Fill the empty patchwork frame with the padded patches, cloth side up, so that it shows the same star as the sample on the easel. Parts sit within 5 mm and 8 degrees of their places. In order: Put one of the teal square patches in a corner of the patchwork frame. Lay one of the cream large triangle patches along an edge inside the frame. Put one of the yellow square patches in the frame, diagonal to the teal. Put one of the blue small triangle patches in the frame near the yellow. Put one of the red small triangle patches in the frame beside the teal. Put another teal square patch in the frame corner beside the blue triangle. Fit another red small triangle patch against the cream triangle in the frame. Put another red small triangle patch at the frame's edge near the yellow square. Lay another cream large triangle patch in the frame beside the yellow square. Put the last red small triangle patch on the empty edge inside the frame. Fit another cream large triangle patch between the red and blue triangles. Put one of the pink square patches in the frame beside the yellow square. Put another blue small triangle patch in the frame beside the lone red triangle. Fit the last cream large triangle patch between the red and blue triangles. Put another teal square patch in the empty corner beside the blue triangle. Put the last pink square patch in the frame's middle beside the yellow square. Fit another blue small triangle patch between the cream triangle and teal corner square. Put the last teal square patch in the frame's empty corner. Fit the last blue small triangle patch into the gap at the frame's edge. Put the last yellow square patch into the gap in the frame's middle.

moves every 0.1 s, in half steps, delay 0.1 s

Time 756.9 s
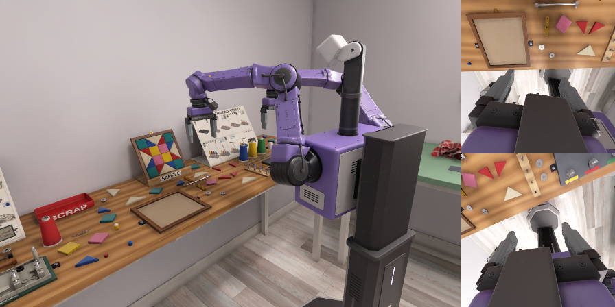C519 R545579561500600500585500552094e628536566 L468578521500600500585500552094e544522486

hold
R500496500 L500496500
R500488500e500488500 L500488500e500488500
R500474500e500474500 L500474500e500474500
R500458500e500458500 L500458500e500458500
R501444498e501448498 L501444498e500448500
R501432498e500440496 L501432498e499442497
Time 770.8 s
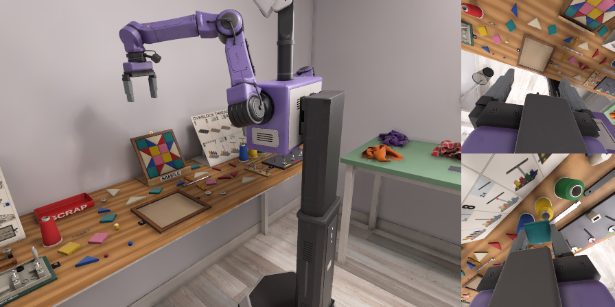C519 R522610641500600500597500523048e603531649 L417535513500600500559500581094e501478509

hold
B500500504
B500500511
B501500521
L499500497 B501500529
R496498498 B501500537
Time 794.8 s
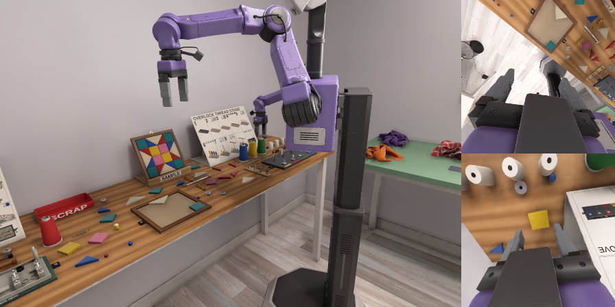C519 R545629704500600500431500428063e610545660 L455535477500600500534500594094e536478497

R496560495500494500500
R497576496
R499570497
R498550499
R500532500
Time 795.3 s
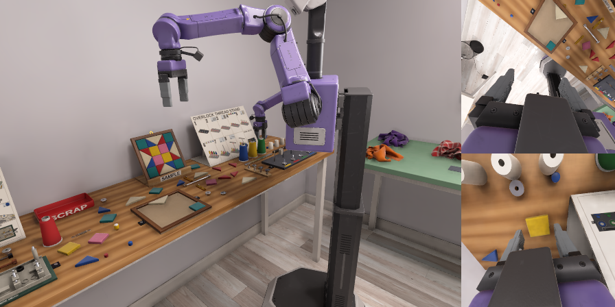C519 R544639703500600500433500426063e604543661 L455535477500600500534500594094e536478497

R500518500
hold
hold
R500500500500500500480
hold
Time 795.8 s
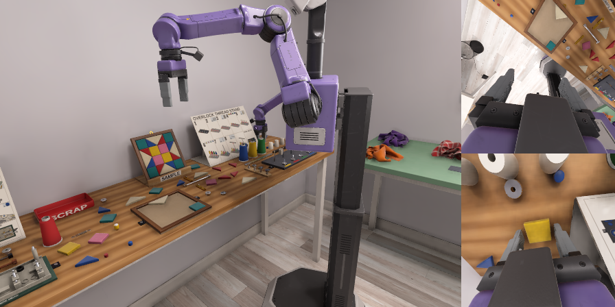C519 R544643703500600500433500426063e601543661 L455535477500600500534500594094e536478497

hold
hold
hold
R500498500500500500492
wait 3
R501486498
R499472497
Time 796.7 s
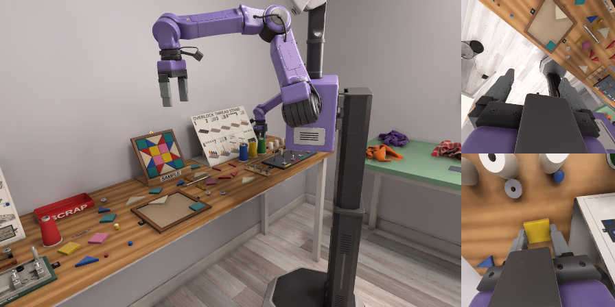C519 R544643703500600500433500426048e601543661 L455535477500600500534500594094e536478497

R498446495
R496424491
R493396487
R490378484501500498500
R486364479
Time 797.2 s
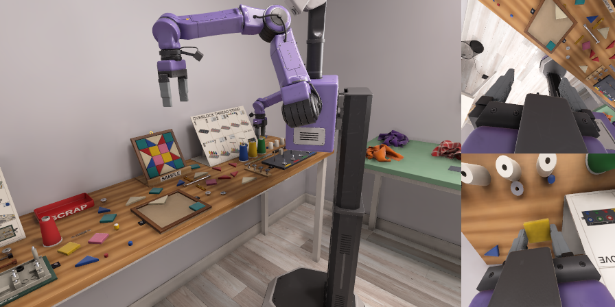C519 R544630702500600500433500426048e609544660 L455535477500600500534500594094e536478497

R483360473501496498500
R474368455500492500500
R461382437500486500500
R449400415498478499500
R439418401499472497500
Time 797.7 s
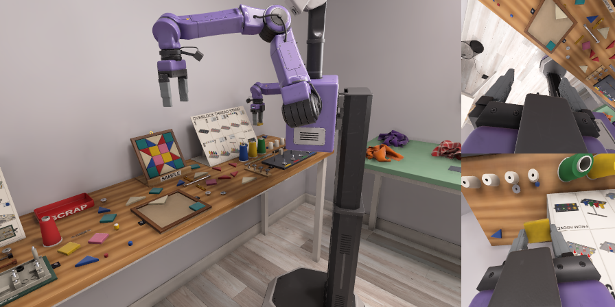C519 R539605695500600501436500423048e615547659 L455535477500600500534500594094e536478497

R431438390499466497500
R426458383498462499500
R423476379498458499500
R422494376499456502500e441452505
R424514377499456502500e433458503
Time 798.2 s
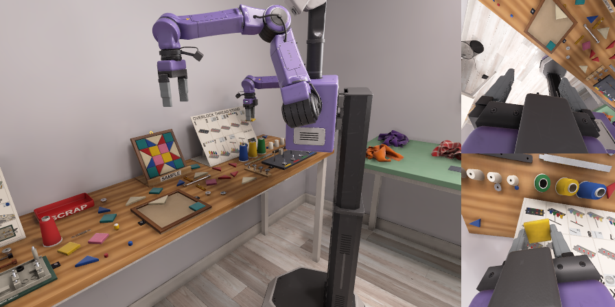C519 R525595673501600501456501410048e609539660 L455535477500600500534500594094e536478497

R424532377499456502500e425464501
R425546380497456501500
R427556381497458501500
R428562383497460501500
R428564383497462501500
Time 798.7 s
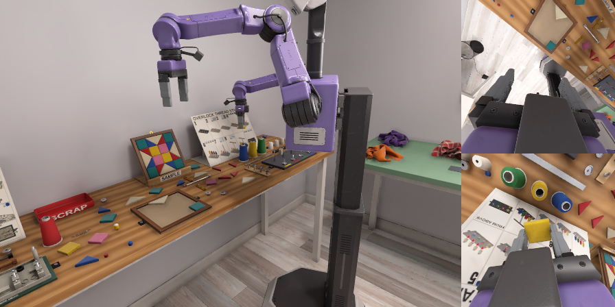C519 R510601650501600501484501401048e594531660 L455535477500600500534500594094e536478497

R428564383497464501500
R428562386497468501500
R434558393499476502500
R444550408499482502500
R461536437
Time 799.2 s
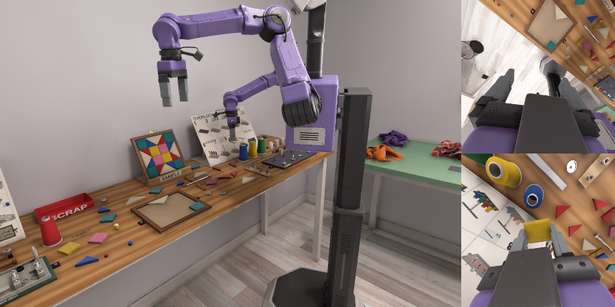C519 R497613629501600501506501400048e572529656 L455535477500600500534500594094e536478497

R478520464
hold
hold
hold
hold
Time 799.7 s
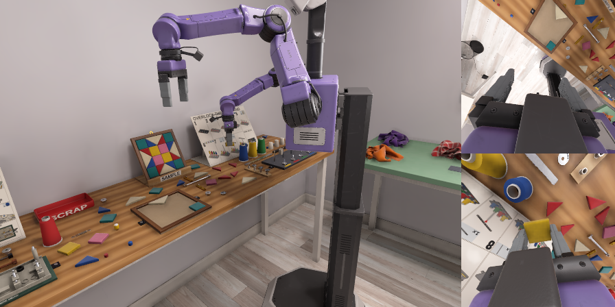C519 R493616623500600501509501400048e564530653 L455535477500600500534500594094e536478497

B500500501
B501500507
B502500520
L501500498 B502500535
R497500496 B503500549
L499502493 B504500560
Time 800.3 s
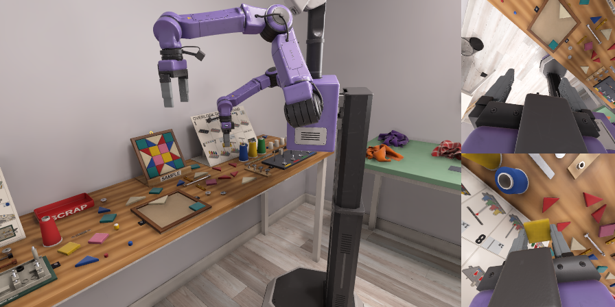C519 R488616618500600500514500401048e558530652 L457535471500600500529500596094e537478495

B505500569
R497500496 L500500496 B506500574
B506500577
B506500576
B505500573
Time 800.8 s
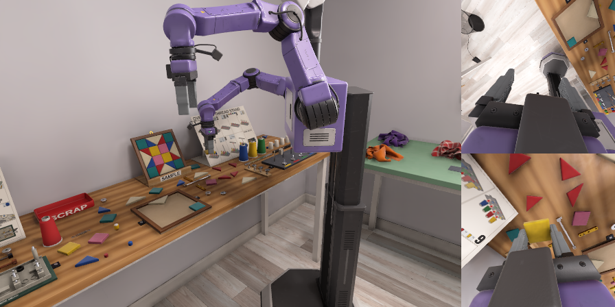C519 R465616590500600501538501407048e524530640 L472535440500600500504500600094e544478483

B505500567
B504500558
R501498503 B503500546
B502500532
R502500505 L500498504 B502500517
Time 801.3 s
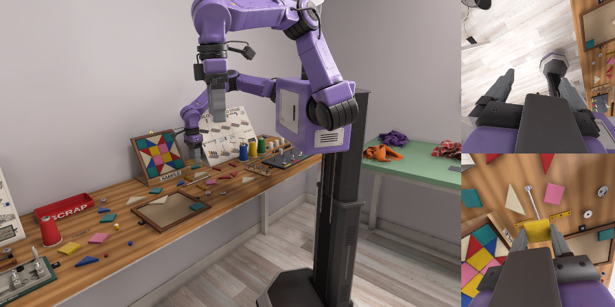C519 R451616560500600501558501418048e498530622 L492535415500600500482500598094e552478474

R502500505
L497500505
hold
hold
hold
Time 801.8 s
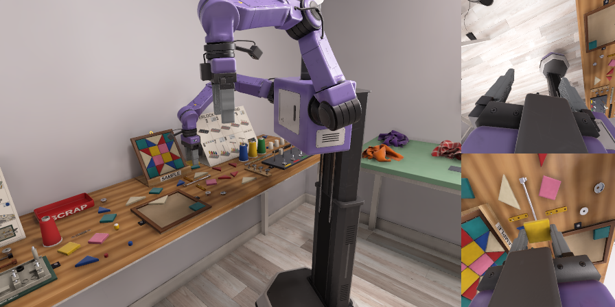C519 R450616557500600501560501420048e495530620 L495535413500600500479500598094e553478473

hold
R497500476500490500500
R495500450498476499500
R490500420498454499500
R487500403498436499500
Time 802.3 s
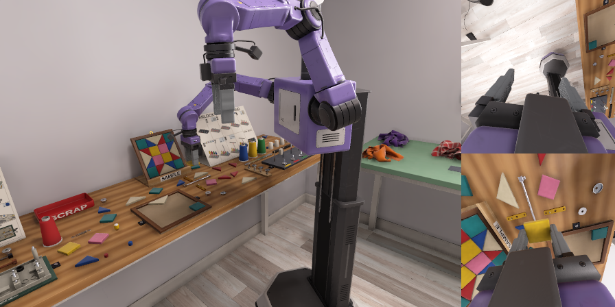C519 R450616554500600501563500423048e494530618 L495535413500600500479500598094e553478473

R487504399500422500500
R487508403499416502500
R489514409499414502500
R491520414497412501500
R490524416498412499500
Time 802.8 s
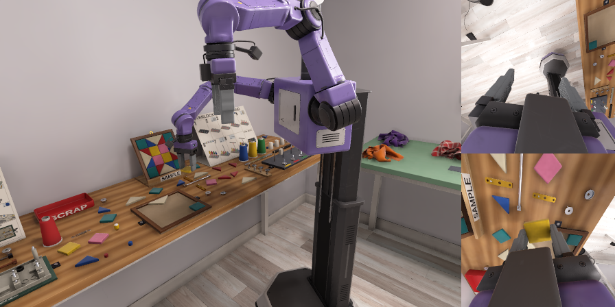C519 R447617536500600501592500462048e487531602 L495535413500600500479500598094e553478473

R490528416498412499500
R488530415500412500500
R489534413499414502500
R489536409499414502500
R490538407499414502500
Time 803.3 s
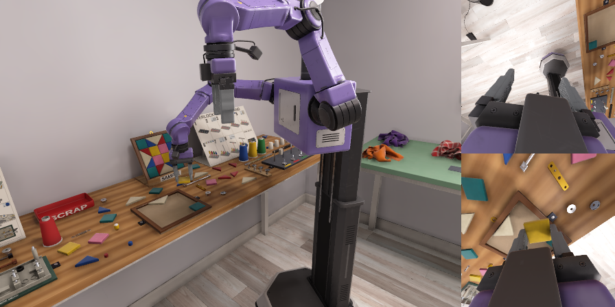C519 R445623519501600501598499520048e483535586 L495535413500600500479500598094e553478473

R490536407500420500500
R490534411498432499500
R490528427498452499500
R494522447499470502500
R496512469499486502500
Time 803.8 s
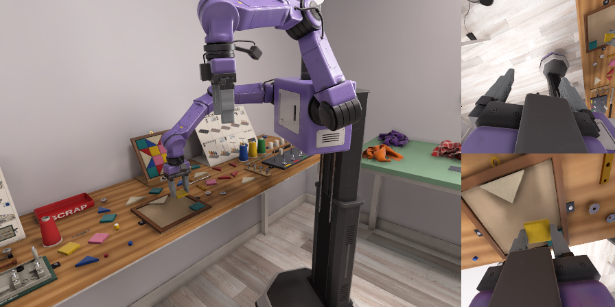C519 R443630502501600501576499565048e484543567 L495535413500600500479500598094e553478473

R498506483
hold
hold
hold
hold
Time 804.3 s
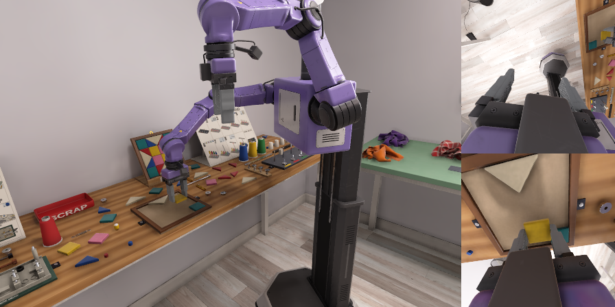C519 R442632498500600500572500569048e485546563 L495535413500600500479500598094e553478473

R501518498
R502534496500498500500
R504544497
R501540498
R500532500
R500526500
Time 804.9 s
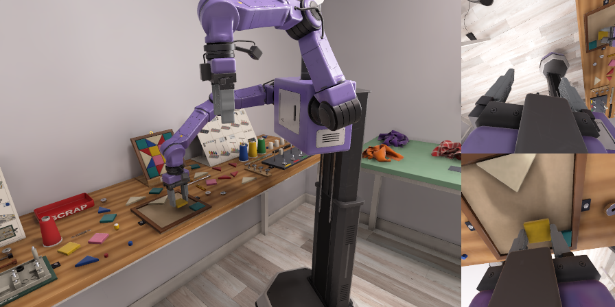C519 R443637497500600500572500570048e486549561 L495535413500600500479500598094e553478473

R500522500
R500518500
hold
hold
hold
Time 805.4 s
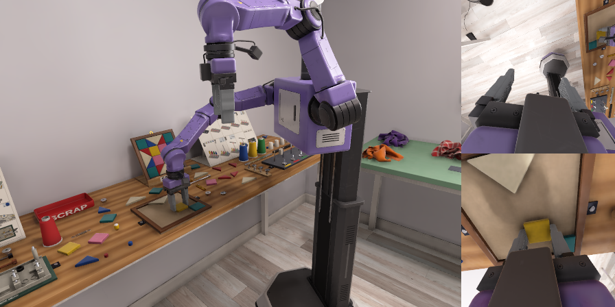C519 R443641497500600500572500570048e486552560 L495535413500600500479500598094e553478473

hold
R502500501500500500510
R502500501500500500504
R500500500
hold
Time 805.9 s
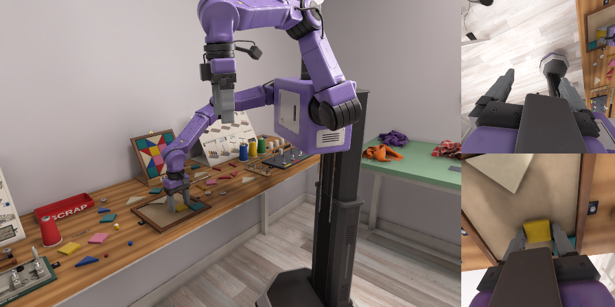C519 R443642497500600500571500570052e486553560 L495535413500600500479500598094e553478473

hold
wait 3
R502490501
R504476502
R507454513
R511436531498502499496
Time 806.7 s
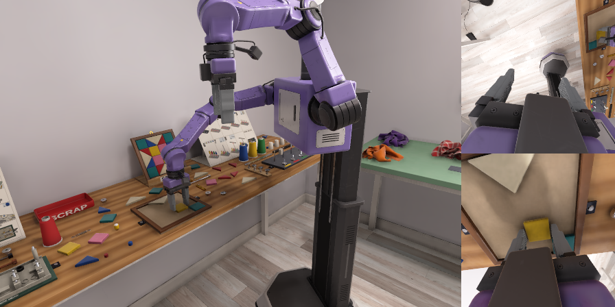C519 R443640497500600500571500570052e486552561 L495535413500600500479500598094e553478473

R518424561498508499500
R527422591498514499500
R534424612500520500500
R537426623501526498500
R540428627501528498500
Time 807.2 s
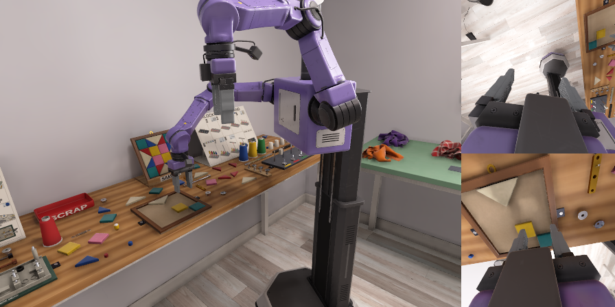C519 R447626511499600499576501565048e483539577 L495535413500600500479500598094e553478473

R540430627501530498500
R542434628501532498500
R542434628501534498500
R543436630501536498500
R543436630501536498500
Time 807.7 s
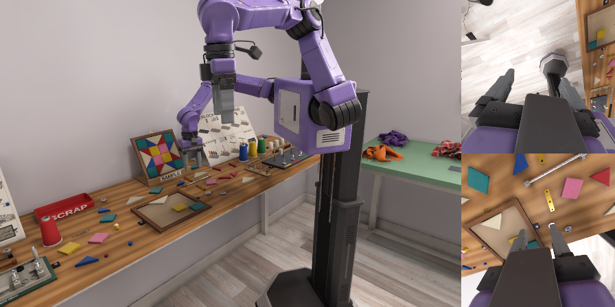C519 R454612535499600499588501548048e488527604 L495535413500600500479500598094e553478473

R543436630501534498500
R541436629501532498500
R541436629501530498500
R539438629502528496500
R538444617502522496500
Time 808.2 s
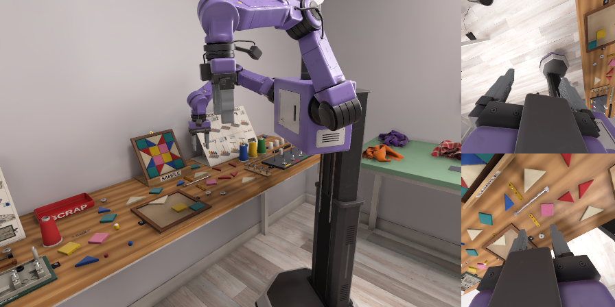C519 R462600561499600499596501527048e503523628 L495535413500600500479500598094e553478473

R533452601502516496500
R523468568
hold
hold
hold
